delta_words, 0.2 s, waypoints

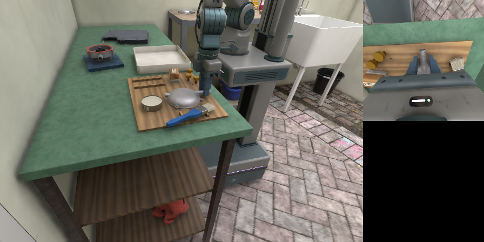R 90 337 637, -1 100 0, 33 1 -94, 28. Base. Camera 1195, 2 60 80, 100 -3 0

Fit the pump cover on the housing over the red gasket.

R right 1 down 11 away 1 tipaway 0 close 6
